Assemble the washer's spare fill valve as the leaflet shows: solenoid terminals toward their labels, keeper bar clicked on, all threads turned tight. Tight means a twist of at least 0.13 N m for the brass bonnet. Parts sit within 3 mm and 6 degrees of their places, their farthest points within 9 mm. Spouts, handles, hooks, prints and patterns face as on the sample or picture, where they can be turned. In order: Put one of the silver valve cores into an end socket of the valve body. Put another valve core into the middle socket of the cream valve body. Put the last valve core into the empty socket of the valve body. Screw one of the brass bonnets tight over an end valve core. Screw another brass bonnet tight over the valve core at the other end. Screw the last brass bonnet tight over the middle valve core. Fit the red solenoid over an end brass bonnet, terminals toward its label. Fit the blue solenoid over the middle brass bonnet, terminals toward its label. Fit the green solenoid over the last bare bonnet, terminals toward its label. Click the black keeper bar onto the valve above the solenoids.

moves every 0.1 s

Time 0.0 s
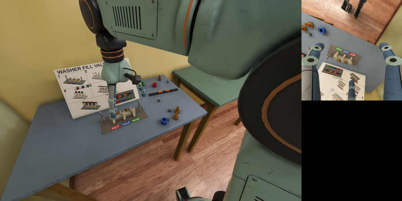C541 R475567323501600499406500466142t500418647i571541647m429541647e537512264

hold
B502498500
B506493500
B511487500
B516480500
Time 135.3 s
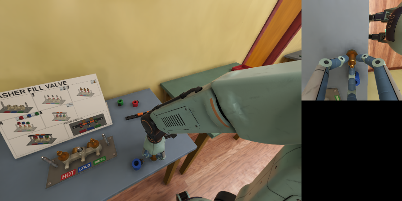C541 R506634300501600499483499401021t500483647i517510647m483510647e547510256

Rt500506500i496498500m504497500
Rt500501499i498499500m500499500
Rt500505497i494496497m506496497
Rt500509495i489493494m512493494
Rt500513494i485491491m516491491
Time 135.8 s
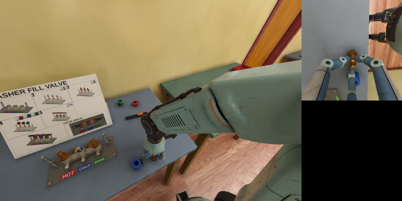C541 R506634300501600499483499401015t500486647i515508646m486509647e546510256

R500499500t500512494
R499493500
R495487501501499500500
R485480504501496500500
R473474507500493500500
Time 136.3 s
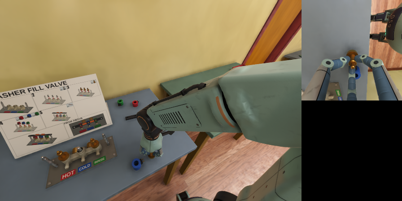C541 R501627302501600500487500401014t500487646i514508646m486509646e548509254

R462475511499489500500
R456479512499487500500
R453482512500486501500
R452483512500485501500
R452483510500485501500
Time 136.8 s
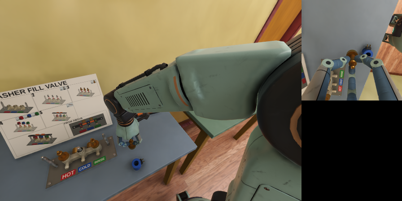C541 R477616308501600500513499401014t500487646i514508646m486509646e539511262

R451483508500486501500
R451483505500486500500
R451483503500485500500
R452483500500486501500
R452483498500486501500
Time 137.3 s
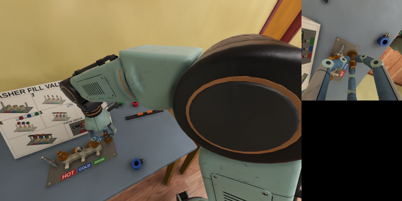C541 R450606309501600500539499408014t500487646i514508646m486509646e523517269

R452484495500486501500
R451485493500485501500i485493492
R452489492500485501500
R454495492500486501500
R461505493500486500500
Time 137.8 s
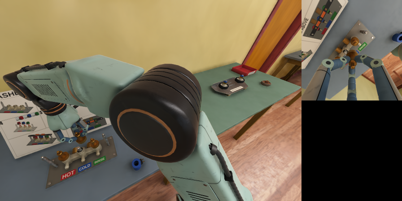C541 R424601305501600500563499422014t500487646i514508646m486509646e505527272

R469514494500486500500
R481519496500486501500
R491520498500486501500
R497516499500488501500
R499511500500491501500
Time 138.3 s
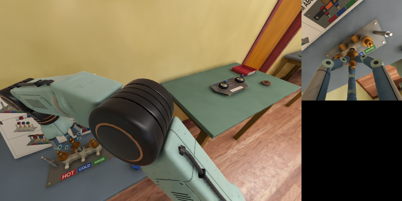C541 R417610303501600500580499440014t500487646i514508646m486509646e496533273

R500505500500495500500
hold
hold
R500502500499500500500
R500505500498500499500
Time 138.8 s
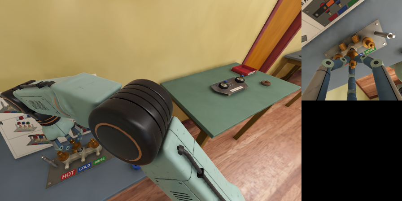C541 R416612303501600499582498443014t500487646i514508646m486509646e496534273

R500509500
R500513500
R500514499
R500514500
R500512500
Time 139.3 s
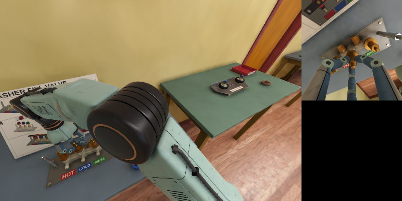C541 R416619303502600498582497443014t500487646i514508646m486509646e494535274

R501510500
R500507500
R500504500
hold
hold
R501501499500500501500
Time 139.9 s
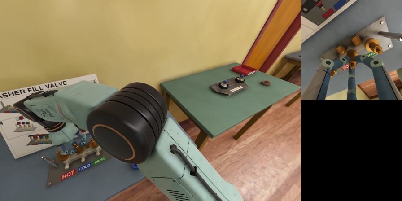C541 R416621303501600498582498443014t500487646i514508646m486508646e494536275

R502501499501504501500t500510495m515491491
R502501499501523500500
R501501499501544500500
R501501500500553500500
R501501499500555500500
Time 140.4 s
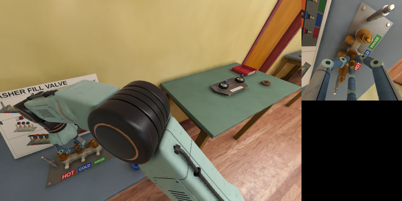C541 R417621303500600499531499405014t500486646i514507646m486508646e495535274

R500501499500555499500
R500501499499555499500
R500501499499554500500
R500501499500555500500
R500500499500555500500
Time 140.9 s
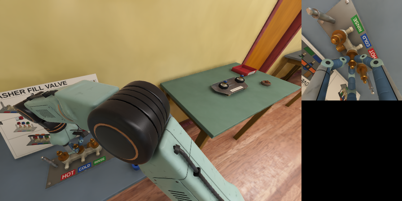C541 R417621303501600499434500425014t500486646i514507646m486508646e495535274

R499500499500555500500
R499501500500555500500
R499501500500555500500
R499500500500554500500
R499500500499555500500
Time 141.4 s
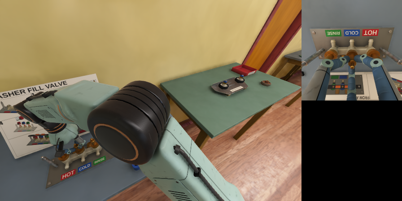C541 R417621303501600500402501518014t500486646i514507646m486508646e495535274

R499500500499555500500
R499500501500555500500
R499500501500554500500
R499500501500555500500i485495492m513492492
R499500501500555500500
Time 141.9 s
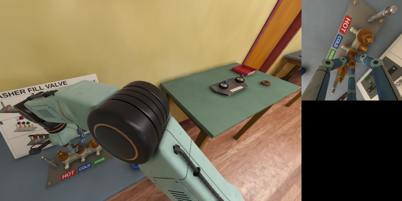C541 R417621303501600499465501594014t500486647i514507646m486508646e495535274

R499500501500555500500
R500500501500555500500
R500500502500555500500
R500500502500555500500
R501500501501555499500
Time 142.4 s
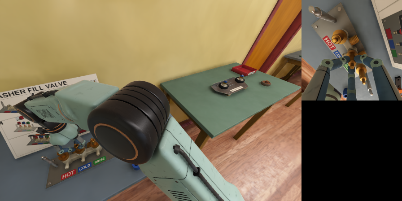C541 R417621303500600499563501578014t500486647i514507646m486507646e495535274

R501500501500555499500
R501500501500555500500
R501500501500554500500
R501500501500551500500
R501500501500532499500
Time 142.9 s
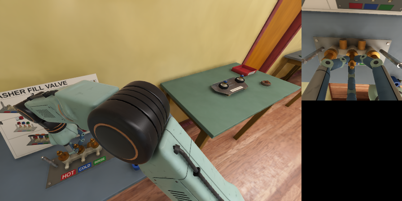C541 R417622303500600499600500492014t500486647i514508646m486507646e495535274

R501499500500511499500
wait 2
Rt500509496i490496495m511495495
R501498500t500503499i496498499m504498499
R501497500t500499500i501501500m499500500
R501496500500496500500t500497500i502502500m497501500
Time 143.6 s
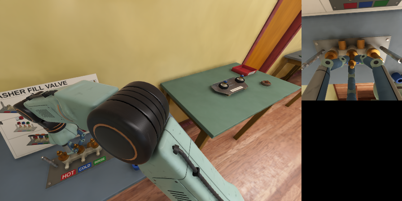C541 R417621303501600499599499488017t500485647i515508646m485508646e495535274

R501496500500477500500t500496499i504503499m496502499
R500498500500456501500
R500500500500447501500i501500500m499501500
R500500500500445500500t500497500i500500501
R500500500500445500500i500500501m500501501
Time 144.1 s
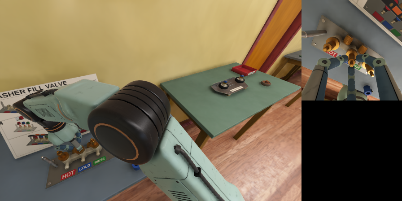C541 R417620303501600499581500559024t500480646i518510646m481510646e495535274

R500500500500445500500i501501501
R500500501500445501500
R500500500500444501500
R500500500500446500500
R500500500500445500500
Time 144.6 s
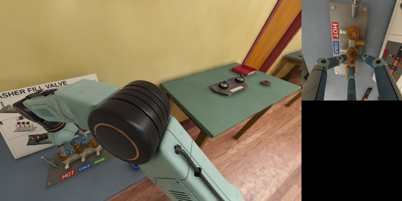C541 R417620303501600499489501599027t500478646i518511647m481510646e495535274

R500500500500445500500
R500500500500446500500
R500500500500445500500
R500500500500445500500
R500500500500445500500
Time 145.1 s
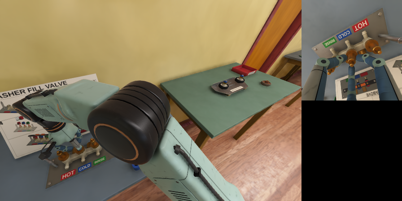C541 R417620303501600499409501542027t500478646i518511647m481510646e495535274

R500500500500444500500
R500500500500445500500
R500500500500445500500
R500500500500445501500
R500500500500445501500
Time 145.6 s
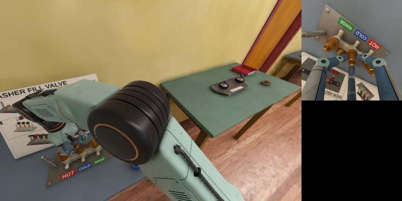C541 R417620303500600499419500442027t500478646i518511647m481510646e495535274

R500500500500446500500
R500500500500445500500
R500500500500444500500
R500500500500445500500
R500500500501445500500
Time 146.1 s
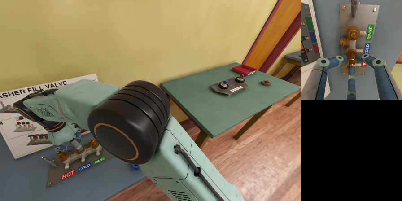C541 R417620303501600499509499400027t500478646i518511647m481510646e495535274

R500500500501445500500
R500500500500445500500
R500500500499449500500t500505500i496497500m504498500
R500501500500468501500
Ri495497500m504498500
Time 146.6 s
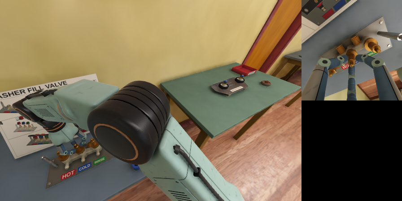C541 R417620303501600499583499445021t500482646i516509647m484509647e495535274

R500501500500499500500t500505500i495498500m504498500
R500501500500504499500i495498500m501500500
R500501500500523500500t500502499i497498498m503498498
R500501500500544500500t500505497i491495495m509495495
R500501500500554500500t500510495i485492491m515491492
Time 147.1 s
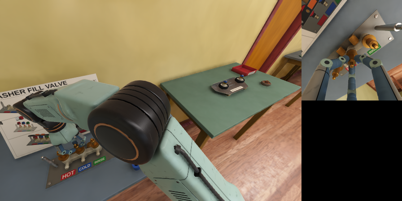C541 R417621303501600499561499421016t500484646i514507647m485509646e495535274

R500500500500555500500t500511495i484492491m515491492
R500500500500555500500t500510495
R500500500500555500500i484493491
R500500500500555500500
R500500500499555500500
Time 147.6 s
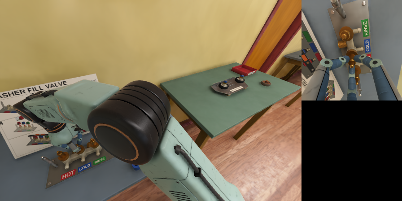C541 R417621303501600500463500407014t500485646i514507646m486508646e495535274

R499500500499555500500
R499500500500554500500
R500500500500554499500
R500500501500555499500
R500500501500555500500
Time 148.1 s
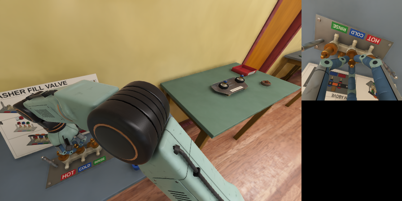C541 R417621303501600499401501485014t500485646i514506646m487508646e495535274

R500500501500555500500i483494491m513491492
R500500501500555500500
R500500501500556500500
R500500501500556500500
R500500501500556500500
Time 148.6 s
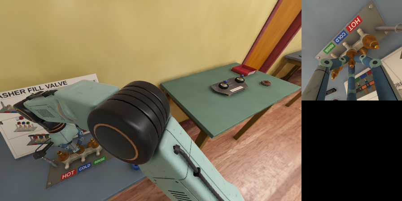C541 R417621303501600499437501578014t500485646i514506646m486507646e495535274

R500500501500555500500
R500500501500554500500
R501500500500556500500
R501500500500556500500
R500500500500555499500
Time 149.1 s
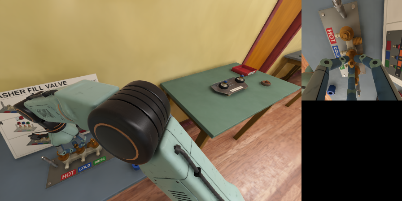C541 R417621303500600499535501594014t500484646i513506646m486507646e495535274

R500500500500555499500
R500500500500555500500i484495492m513492493
R501500500500555500500
R501500500500555500500
R500500500500552500500
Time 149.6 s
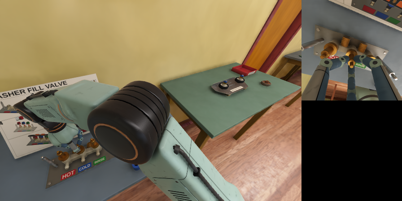C541 R417621303501600499599500517014t500485646i513507646m486507646e495535274

R500499500500532500500
R500500500500511500500
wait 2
R500499500t500508496i488495494m511494494
Rt500503499i496498498m504498498
R500498500t500499500i501501500m499500500
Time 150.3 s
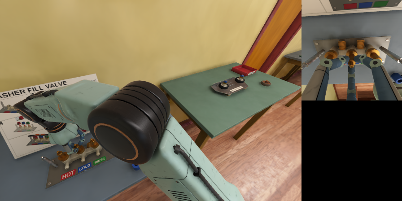C541 R417621303500600499599499488016t500484646i513507646m485508647e495535274

R500498500500496500500t500497500i503502500m497501500
R500499500500477500500t500495500i504502500m496502500
R500500500500457500500
R500500500500447500500t500498500i503502500m499502500
R500500500500444500500t500499500m500501500
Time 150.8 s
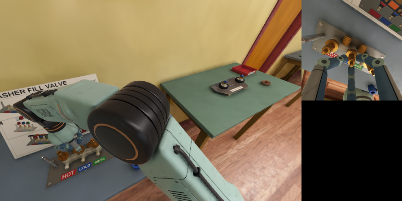C541 R417621303501600499586500551025t500479646i518510646m481510647e495535274

R500500500500445500500t500499500m500501500
R500500500500446500500
R500500500500445501500
R500500500500445501500
R500500500500445500500
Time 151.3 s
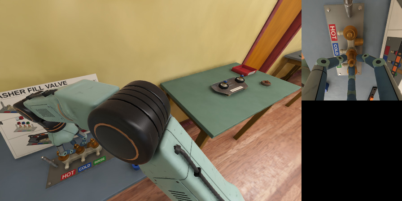C541 R417620303500600499500501600027t500478646i519511646m481511647e495535274

R500500500500445500500
R500500500500445500500
R500500500500445500500
R500500500500445500500
R500500500500445500500
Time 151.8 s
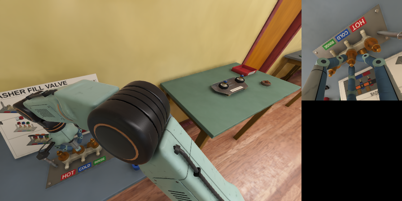C541 R417621303501600499413501550027t500478646i519511646m481511647e495535274

R500500500500445500500
R500500500500445500500
R500500500500445500500
R500500500500445500500
R500500500500445500500
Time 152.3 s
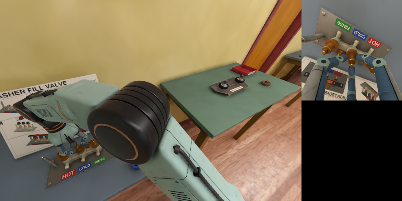C541 R417621303501600499413500450027t500478646i519511646m481511647e495535274

R500500500500446500500
R500500500500446500500
R500500500500445501500
R500500500500445501500
R500500500500445500500
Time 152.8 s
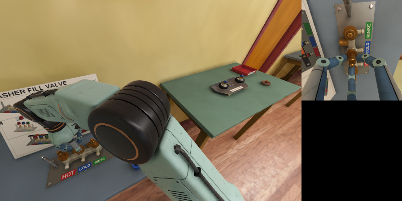C541 R417620303500600499498499400027t500478646i519511646m481511647e495535274

R500500500500445500500
R500500500500445500500
R500500500501445500500
R500500500500448501500t500504500i496498500m505498500
R500501500500468501500
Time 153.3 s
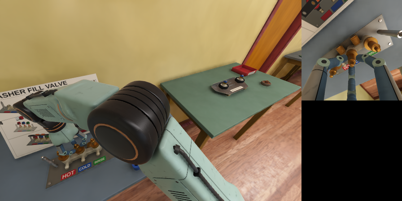C541 R417621303501600499582499443023t500480646i517510647m483510647e495535274

R500501500500489500500t500504500i496498500m505498500
Rt500504500i496497500m505497500
R500501500500504500500t500504500i496497500m500500499
R500501500500524500500t500501500i499499499m502499499
R500501500500544500500t500504498i493497496m507495496
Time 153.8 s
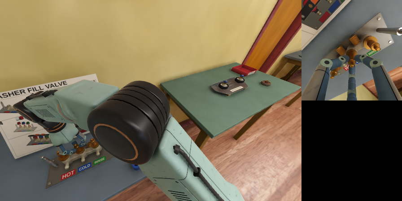C541 R417621303501600499569499428017t500484647i515508647m485509647e495535274

R500501500500553500500t500508496i488495494m512492494
R500500500500555500500t500511494i484493491m516489491
R500500500500555499500
R500500500500555499500i485494492
R500500500500555500500
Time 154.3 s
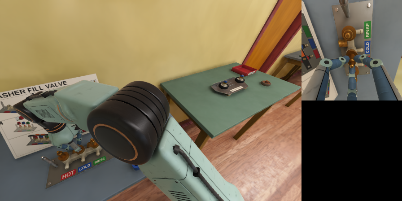C541 R417621303501600499473500404014t500485646i514507646m487509646e495535274

R500500500500555500500
R500500500500555500500
R500500501500556500500
R500500501500555500500
R500500500500555500500
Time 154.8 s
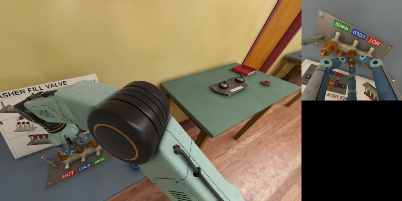C541 R417621303501600500403501475014t500485646i514507646m487509646e495535274

R500500500500555500500i484495492m514489491
R500500501500555500500
R500500501500555500500
R500500501500555500500
R500500501499555500500
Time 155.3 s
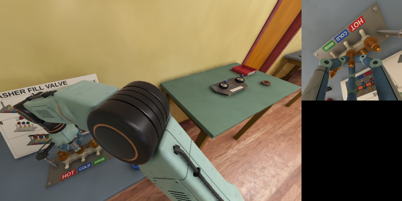C541 R417621303501600500429501571014t500484646i513507646m487508646e495535274

R500500501499555500500
R500500500500555500500
R501499500500555500500
R501499500500555500500
R500500500500554499500
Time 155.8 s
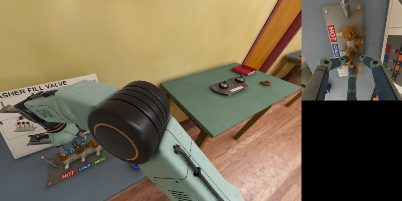C541 R417621303501600499525501597014t500484646i513507646m487508646e495535274

R500500500500555499500
R500499500500556500500i485496493m514489492
R500499500500555500500
R500500500500554500500
R500500500500555500500
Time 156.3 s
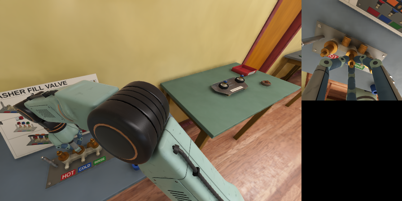C541 R417621303501600499596500527014t500485646i512508646m486507647e495535274

R500500500500551500500
R500500500500532500500
R500499500501512500500
hold
hold
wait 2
